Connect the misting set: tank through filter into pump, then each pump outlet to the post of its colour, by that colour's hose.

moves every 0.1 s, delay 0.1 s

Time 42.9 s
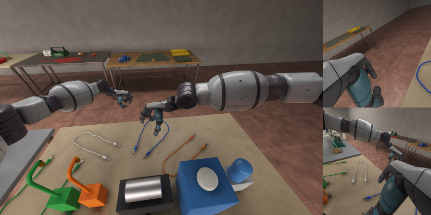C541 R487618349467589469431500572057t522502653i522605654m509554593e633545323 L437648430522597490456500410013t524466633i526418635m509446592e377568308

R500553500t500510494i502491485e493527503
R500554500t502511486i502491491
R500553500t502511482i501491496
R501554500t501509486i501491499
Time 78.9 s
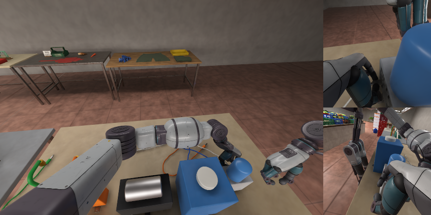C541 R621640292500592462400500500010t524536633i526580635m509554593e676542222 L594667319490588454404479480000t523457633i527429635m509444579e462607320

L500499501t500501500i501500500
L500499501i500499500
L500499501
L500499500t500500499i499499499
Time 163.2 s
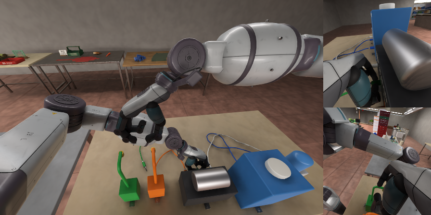C541 R489575299501592462400500497010t524537634i526580635m509555593e628526324 L552667313511589457403500474000t520457632i527429635m509444579e415574328

hold
hold
L501501493
L501501497
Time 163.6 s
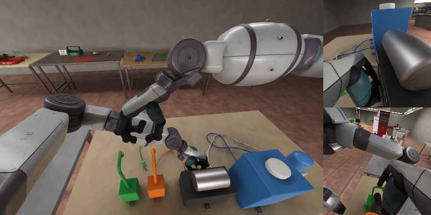C541 R489575299501592462400500497010t524537634i526580635m509555593e628526324 L552667313511589457403500474000t520457632i527429635m509444579e415574328

L501501500
L501501503
L501501503
hold
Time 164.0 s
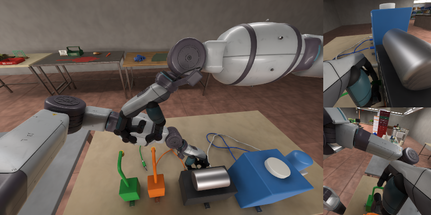C541 R489574299501592462400500497010t524537634i526580635m509555593e628526325 L552667314511589456403500475000t521457633i527429635m509444579e415575328

hold
L501500502t504482491i503517490
Lt501494497i501506497
L501499501t500501500i499500500
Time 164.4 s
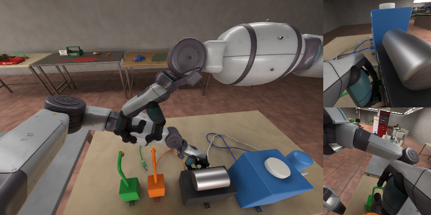C541 R489574299501592462400500497010t524537634i526580635m509555593e628526325 L552667314511590457403500475000t522457633i528429635m509444579e416575328

Li499499500
L500499500
Lt500500499i500499499
Lt500502499i500497499
Lt501507500i499492499m500501504
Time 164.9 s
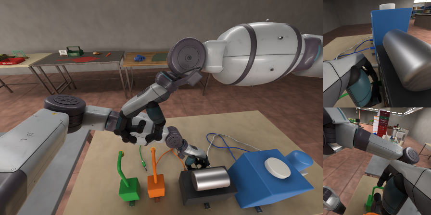C541 R489574299501592462400500497010t524537634i526580635m509555593e628526325 L552667314511590457403500475003t521460633i527428636m509444579e415574328

Lt502506500i499492500m500501508
Lt502503501i499495501m500502509
L500498500t502501500i500497500m500500508
L500491503i500498500m500500506e500491502
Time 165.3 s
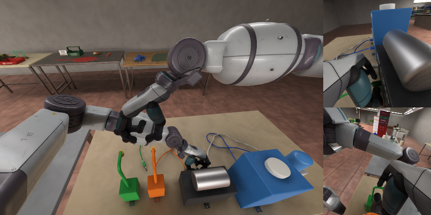C541 R489574299501592462400500497010t524537634i526580635m509555593e628526325 L552667314511590457403500475012t523465633i526420635m509446586e415574328

L498482508i500499500
L495475516502498501500
L490472522503496503500m499500501
L483472529503495504500e488466502
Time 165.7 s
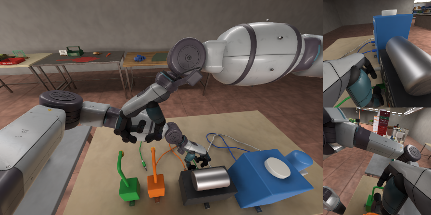C541 R489575299501592462400500497010t524537634i526580635m509555593e628526325 L551660318511590458404499474013t524465633i526418635m509446592e414569329

L476477532504494505500m500500501
L467487530503494504500
L460495526502496503500
L453503520501497502500e465497485
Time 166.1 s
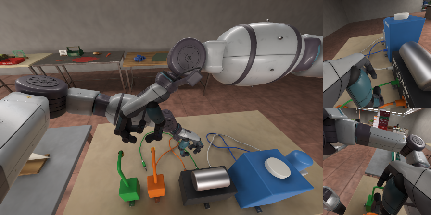C541 R489574299501592462400500497010t524537634i526580635m509555593e627526325 L541651331509593464406495465013t524466633i526418635m509446593e406556328

L449508518501498502500e463500482
L448511517501499502500e463505479
L449511517500499502500e465507478
L449510517500499502500e466506477
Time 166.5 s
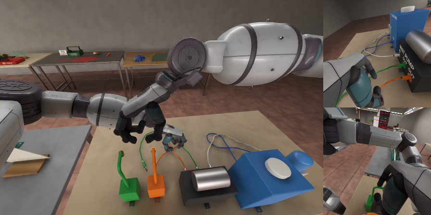C541 R489574299501592462400500497010t524537634i526580635m509555593e628526325 L520653339507594466408493462013t524466633i526418635m509446593e390556320

L449511516500498501500e468507476
L449511510500497500500e467506474
L451512502500496499500e466506470
L453513489500494498500e463507464
